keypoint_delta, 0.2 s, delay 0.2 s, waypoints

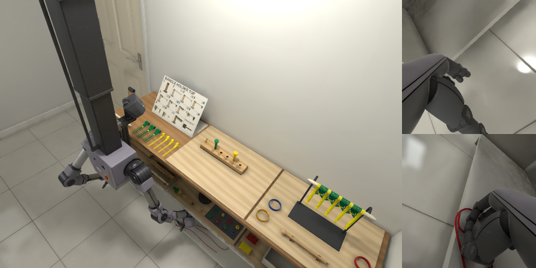R -29 1926 934, 0 100 0, -64 -1 77, 0, tips 16 38 109, 21 50 110, 5 44 64, -12 42 57, -28 39 52. L -656 1812 1209, -29 92 -26, -63 -39 -67, 96, tips 15 12 123, 26 -105 124, 5 -106 125, -16 -106 122, -40 -102 103. Base. Camera 2012, 5 69 72, 100 -7 0

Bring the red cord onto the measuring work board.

R488477509503500495498501503t500505498i500495497m500500500r500498501l500499501 L500499499500502501500500502 B500499500
